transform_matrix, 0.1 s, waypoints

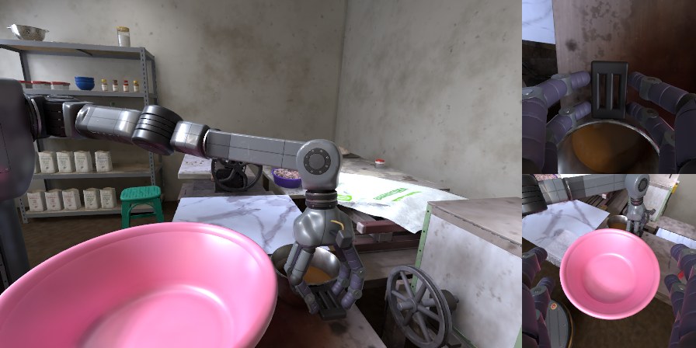R 584 -42 1150, 25 78 -58, 96 -27 4, 151, tips 22 -87 176, 22 87 176, -22 87 176, -22 -87 176. L 878 337 779, 17 -12 -98, -71 -70 -4, 46, tips 22 32 176, 22 -33 176, -22 -33 176, -22 33 176. Camera 1009 -94 1136, -54 80 -26, 83 56 3
right matrix: 0.123 0.962 0.245 0.584 0.566 -0.271 0.778 -0.042 0.815 0.043 -0.578 1.150; gripper: 0.151; thumb: 0.022 -0.087 0.176; index: 0.022 0.087 0.176; middle: -0.022 0.087 0.176; ring: -0.022 -0.087 0.176
left matrix: 0.683 -0.710 0.171 0.878 -0.702 -0.703 -0.115 0.337 0.202 -0.042 -0.978 0.779; gripper: 0.046; thumb: 0.022 0.032 0.176; index: 0.022 -0.033 0.176; middle: -0.022 -0.033 0.176; ring: -0.022 0.033 0.176

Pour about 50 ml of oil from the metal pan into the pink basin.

right matrix: 0.123 0.962 0.246 0.584 0.566 -0.271 0.779 -0.042 0.815 0.043 -0.577 1.151
left matrix: 0.688 -0.702 0.183 0.878 -0.695 -0.710 -0.112 0.337 0.208 -0.050 -0.977 0.779; gripper: 0.030; thumb: 0.022 0.025 0.174; index: 0.022 -0.023 0.173; middle: -0.022 -0.022 0.173; ring: -0.022 0.022 0.173
